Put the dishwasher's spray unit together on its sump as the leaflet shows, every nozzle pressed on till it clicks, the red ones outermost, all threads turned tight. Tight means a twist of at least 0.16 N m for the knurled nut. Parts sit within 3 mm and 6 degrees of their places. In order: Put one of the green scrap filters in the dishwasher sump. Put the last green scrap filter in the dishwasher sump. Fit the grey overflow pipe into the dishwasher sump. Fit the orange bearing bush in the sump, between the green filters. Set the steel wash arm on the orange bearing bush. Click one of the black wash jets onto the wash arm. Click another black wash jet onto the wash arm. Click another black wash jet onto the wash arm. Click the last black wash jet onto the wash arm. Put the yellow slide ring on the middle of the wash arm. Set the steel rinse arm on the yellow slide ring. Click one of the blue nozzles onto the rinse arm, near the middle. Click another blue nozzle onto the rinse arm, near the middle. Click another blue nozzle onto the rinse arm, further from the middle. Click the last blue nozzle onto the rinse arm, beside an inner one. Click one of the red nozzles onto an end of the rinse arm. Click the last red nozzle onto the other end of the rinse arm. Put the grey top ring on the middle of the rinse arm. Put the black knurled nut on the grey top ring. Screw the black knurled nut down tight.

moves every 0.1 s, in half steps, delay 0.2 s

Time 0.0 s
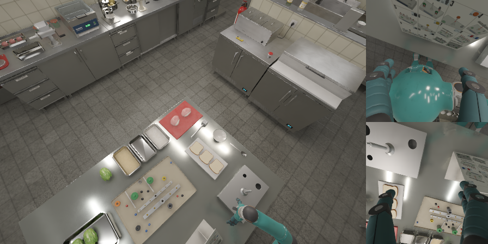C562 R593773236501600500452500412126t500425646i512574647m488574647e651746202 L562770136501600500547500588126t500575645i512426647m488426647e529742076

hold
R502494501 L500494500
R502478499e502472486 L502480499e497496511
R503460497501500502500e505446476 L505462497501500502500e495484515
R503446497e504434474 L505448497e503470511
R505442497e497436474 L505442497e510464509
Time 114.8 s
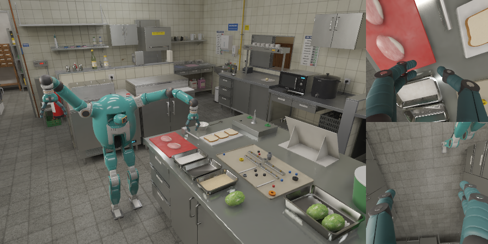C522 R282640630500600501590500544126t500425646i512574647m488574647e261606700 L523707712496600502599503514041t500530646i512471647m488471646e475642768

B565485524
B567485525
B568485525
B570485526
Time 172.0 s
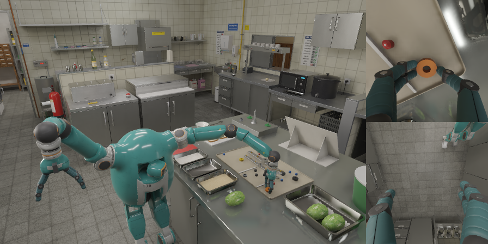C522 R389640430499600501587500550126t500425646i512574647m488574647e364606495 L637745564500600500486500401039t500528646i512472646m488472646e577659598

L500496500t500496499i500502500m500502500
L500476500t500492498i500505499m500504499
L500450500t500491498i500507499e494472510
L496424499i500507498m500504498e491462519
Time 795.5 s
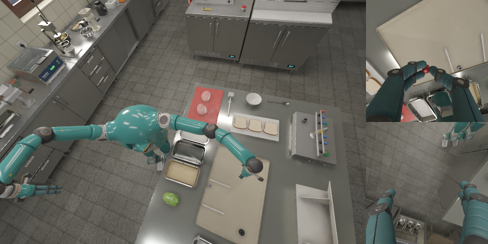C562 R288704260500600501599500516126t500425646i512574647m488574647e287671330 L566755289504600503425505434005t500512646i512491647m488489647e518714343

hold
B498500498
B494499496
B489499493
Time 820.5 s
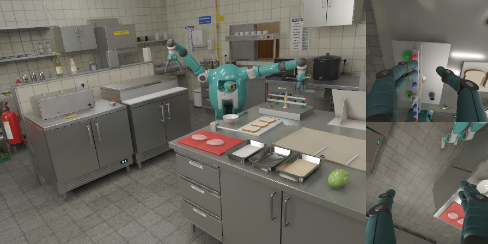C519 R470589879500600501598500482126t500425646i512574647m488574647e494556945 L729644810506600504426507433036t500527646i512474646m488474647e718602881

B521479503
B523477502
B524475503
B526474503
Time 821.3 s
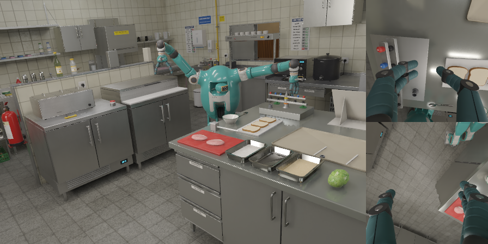C519 R448589860500600501599500483126t500425646i512574647m488574647e472556927 L708644796506600504427507432036t500528646i512474646m488474647e696602867

B532467504
B534466504
B535465504
B536464505
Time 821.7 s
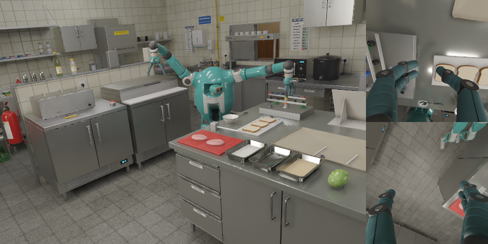C519 R433589847500600501599500485126t500425646i512574647m488574647e456556915 L694644787506600505428507431036t500528646i512474646m488474647e682602857

B536464505
B537463505
B538462505
B539461505
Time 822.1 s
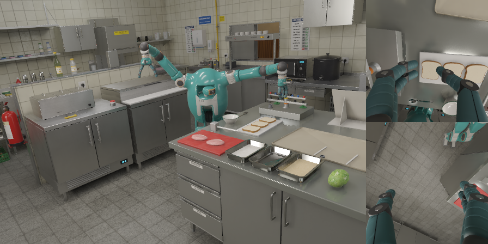C519 R416589832500600501599500486126t500425646i512574647m488574647e439556901 L678644775506600505429507430036t500528646i512474646m488474647e665602846

B539461505
B539460505
B540460505
B540460505
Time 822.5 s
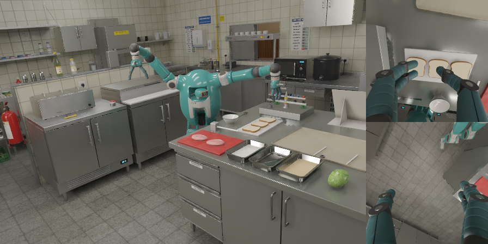C519 R401589818500600501599500487126t500425646i512574647m488574647e420556885 L663644765505600505430507429036t500528646i512474646m488474647e647602834

B541459505
B541459505
B541459505
B541459505
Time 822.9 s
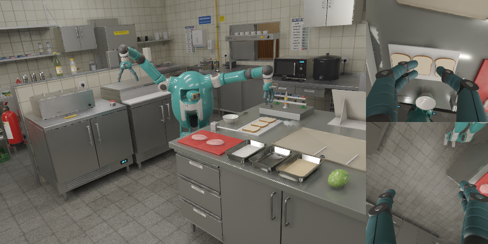C519 R380589799500600501599500489126t500425646i512574647m488574647e401556868 L644644750505600505431507428036t500528646i512474646m488474647e629602820

B540459505
B540460505
B540460505
B540460505
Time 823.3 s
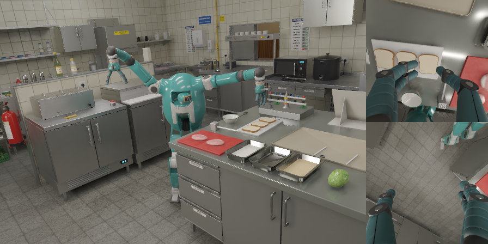C519 R362589781500600501600500491126t500425646i512574647m488574647e381556851 L626644736505600505432507427036t500528646i512474646m488474647e610602806

B539461506
B539461505
B538462505
B537462505
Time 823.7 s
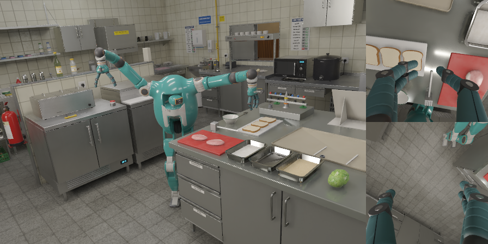C519 R345589763500600501600500492126t500425646i512574647m488574647e363556833 L609644723505600505434507426036t500528646i512474646m488474647e592602793

B537463505
B536464504
B535465504
B534466504
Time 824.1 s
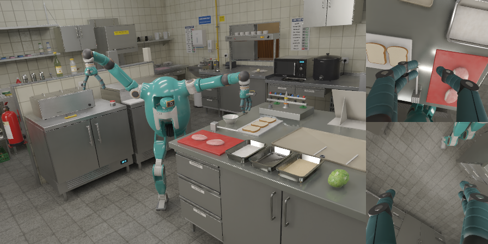C519 R328589747500600501600500494126t500425646i512574647m488574647e346556817 L594644710505600505435507425036t500528646i512474646m488474647e575602780

B533467505
B531469504
B530470504
B529471504
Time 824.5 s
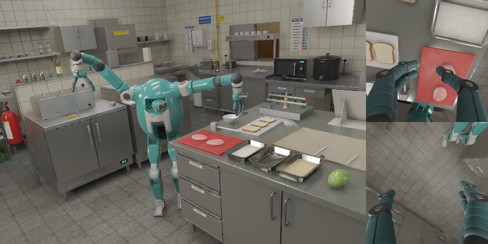C519 R314589731500600501600500495126t500425646i512574647m488574647e330556801 L580644698505600505436507424036t500528646i512474646m488474647e560602767

B528472504
B526474503
B524475503
B523477503
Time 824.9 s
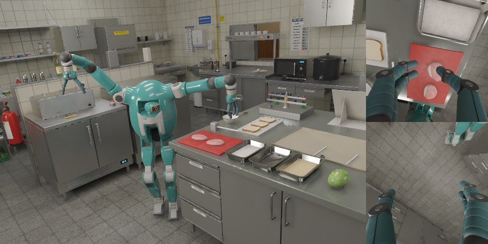C519 R302589718500600501600500496126t500425646i512574647m488574647e317556788 L568644688505600505437507423036t500528646i512474646m488474647e548602757

B522478503
B520480502
B518481502
B517483502
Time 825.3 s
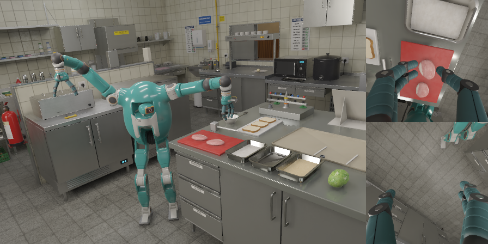C519 R294589709500600501600500497126t500425646i512574647m488574647e307556777 L560644681505600505437507423036t500528646i512474646m488474647e538602748

B515485502
B513487502
B511489502
B510490501
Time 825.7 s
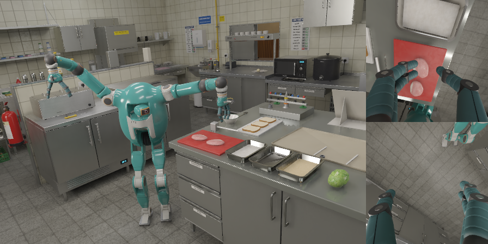C519 R286589700500600501600500497126t500425646i512574647m488574647e299556770 L552644674505600505438507422036t500528646i512474646m488474647e530602742

B508492501
B506494501
B504496501
hold
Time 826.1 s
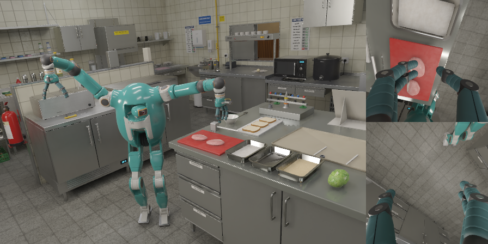C519 R282589696500600501600500498126t500425646i512574647m488574647e295556765 L549644671505600505438507422036t500528646i512474646m488474647e526602738

B503499502
B509497508
B519493518
B530488528
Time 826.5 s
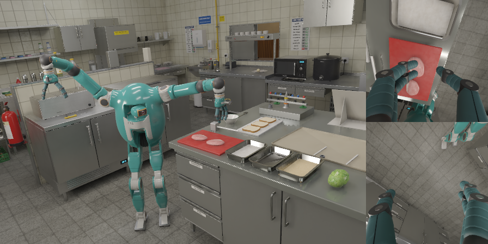C519 R282589695500600501600500498126t500425646i512574647m488574647e294556763 L549644670505600505438507422036t500528646i512474646m488474647e525602737

B540485536
B547483543
B554481549
B559480554
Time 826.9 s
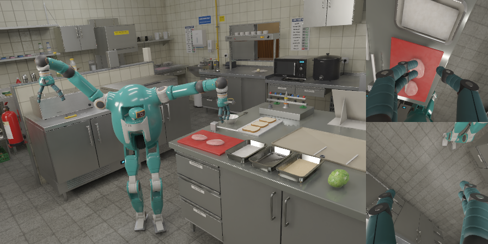C519 R286589670500600501600500507126t500425646i512574647m488574647e292556744 L553644671504600506446507416036t500528646i512474646m488474647e524602735

B562479557
B563479559
B564479559
B561479557
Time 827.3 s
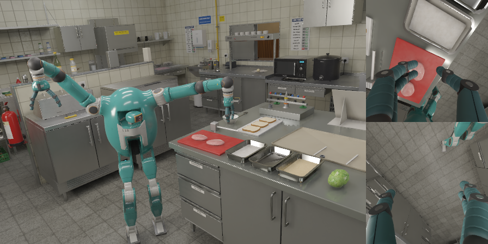C519 R298589627500600501597500524126t500425646i512574647m488574647e292556702 L562644672504600506460507409036t500528646i512474646m488474647e523602731

B557480553
B552482548
B545484542
B537487535
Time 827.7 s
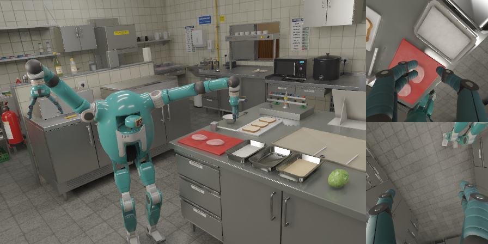C519 R316589590499600501592500538126t500425646i512574647m488574647e300556659 L570644674502600507474507404036t500528646i512474646m488474647e522602727

B528490526
B518494516
B508497507
B504499502
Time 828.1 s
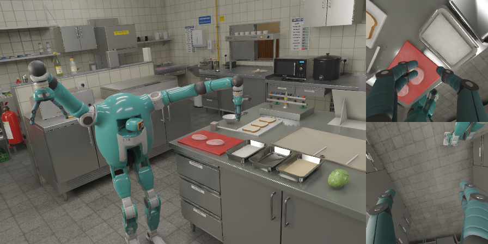C519 R333589564499600501588500548126t500425646i512574647m488574647e309556632 L576644676502600507486507401036t500528646i512474646m488474647e523602724

B507500502
B515501505
B523501508
B530501510
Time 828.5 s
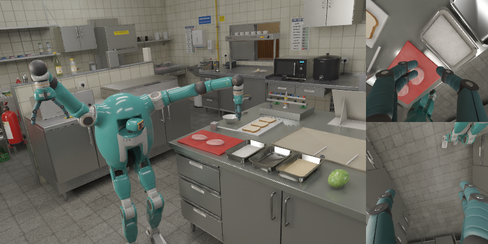C519 R335589563500600500587500549126t500425646i512574647m488574647e311556628 L577644677502600507487507401036t500528646i512474646m488474647e523602722

B536501511
B542501513
B547502515
B552502517
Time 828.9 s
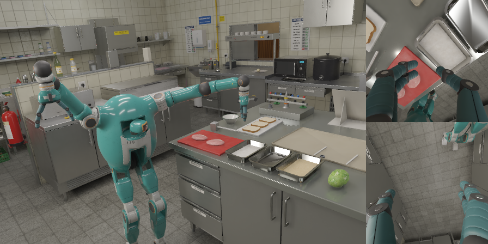C519 R347589549500600501586500552126t500425646i512574647m488574647e319556615 L585644671501600507490507401036t500528646i512474646m488474647e529602716

B557503519
B561503520
B564503521
B567503522
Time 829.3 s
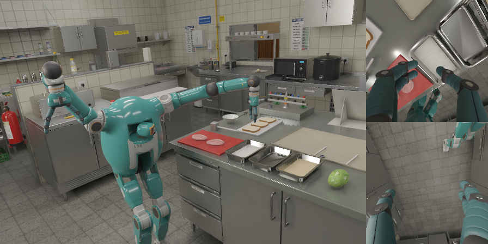C519 R368589527499600501583500556126t500425646i512574647m488574647e335556593 L600644662501600507495507400036t500528646i512474646m488474647e540602704

B569504522
B571504523
B572504523
B573503524
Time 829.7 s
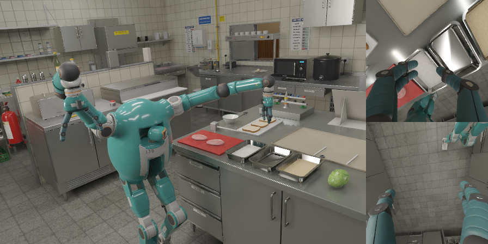C519 R396589502499600501579500562126t500425646i512574647m488574647e358556566 L618644651501600507502507400036t500528646i512474646m488474647e555602690

B573503524
B572504523
B570504523
B568503522
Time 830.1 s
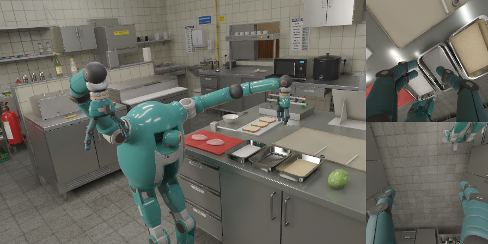C519 R423589479499600501575500567126t500425646i512574647m488574647e386556538 L636644643500600507508507401036t500528646i512474646m488474647e573602676

B566503521
B562503520
B558503519
B553502518
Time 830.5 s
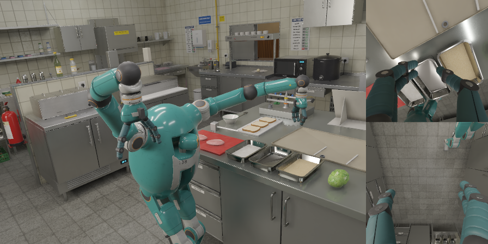C519 R458589455499600501570500572126t500425646i512574647m488574647e413556513 L658644633500600507515507401036t500528646i512474646m488474647e591602663

B549502516
B543502514
B538502512
B532501510
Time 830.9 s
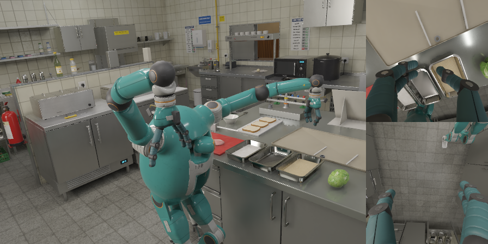C519 R483589440499600501566500575126t500425646i512574647m488574647e436556495 L673644628499600507520507402036t500528646i512474646m488474647e605602654

B525501508
B518501506
B512500504
hold
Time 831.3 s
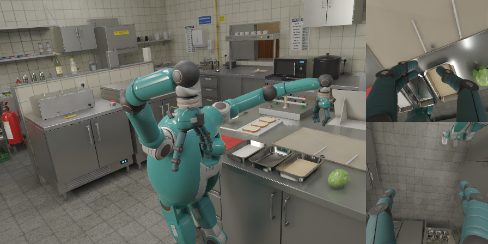C519 R498589432499600501563500577126t500425646i512574647m488574647e450556485 L683644626499600507523507403036t500528646i512474646m488474647e615602649

hold
hold
hold
hold
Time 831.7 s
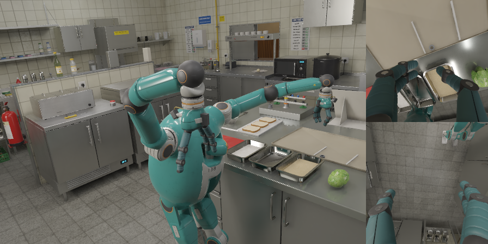C519 R500589431499600501563500578126t500425646i512574647m488574647e453556482 L683644625499600507524507403036t500528646i512474646m488474647e617602648

hold
hold
hold
L505500509
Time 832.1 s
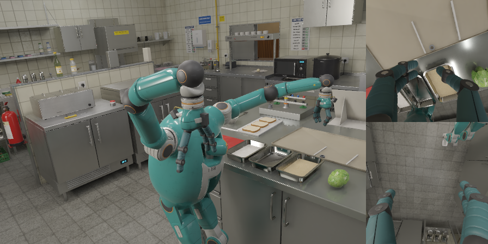C519 R500589431499600501563500578126t500425646i512574647m488574647e453556482 L684644625499600507524507403036t500528646i512474646m488474647e616602648

L512508517498498500500
L516538524496494500500
L517568528496492500500
L519584530496492500500
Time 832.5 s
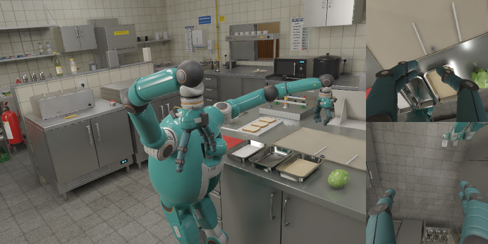C519 R500589431499600501563500578126t500425646i512574647m488574647e453556482 L685646628499600506525506403036t500528646i512474646m488474647e617602648

L517588526496492498500
L515590526496492498500
L512590523496494498500
L510588521496494500500
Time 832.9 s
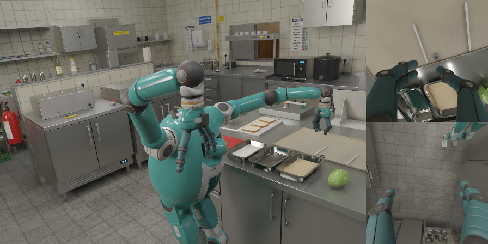C519 R500589431499600501563500578126t500425646i512574647m488574647e453556482 L689664634499600503531503405036t500528646i512474646m488474647e617609650

L508584517496492500500
L507570511
L504550504498498498500
L502524502
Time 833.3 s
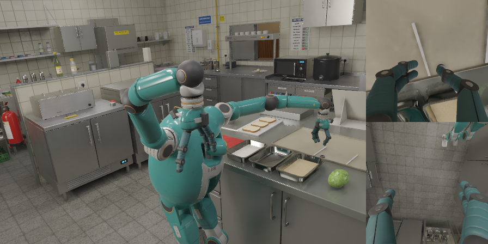C519 R500589431499600501563500578126t500425646i512574647m488574647e453556482 L691682638499600500535501407036t500528646i512474646m488474647e617617650

L500508502500498500500
L500500500
hold
hold
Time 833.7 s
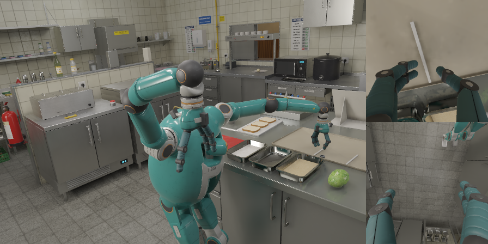C519 R500589431499600501563500578126t500425646i512574647m488574647e453556482 L691687639500600500537500407036t500528646i512474646m488474647e618620650

hold
hold
L500498500
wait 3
L500456502
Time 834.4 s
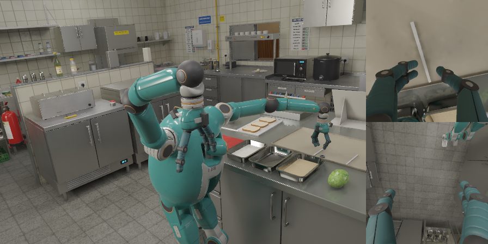C519 R500589431499600501563500578126t500425646i512574647m488574647e453556482 L691687639500600500537500407036t500528646i512474646m488474647e618620650

L500412502
L498392502
L498404500
L500442500
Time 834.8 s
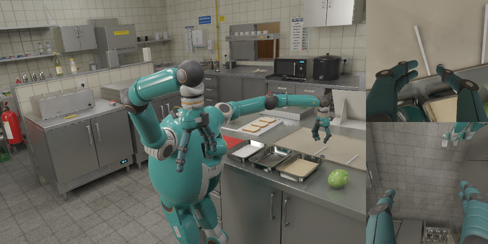C519 R500589431499600501563500578126t500425646i512574647m488574647e453556482 L691675639500600500537500407036t500528646i512474646m488474647e617616650

L500480500
hold
hold
L496508483
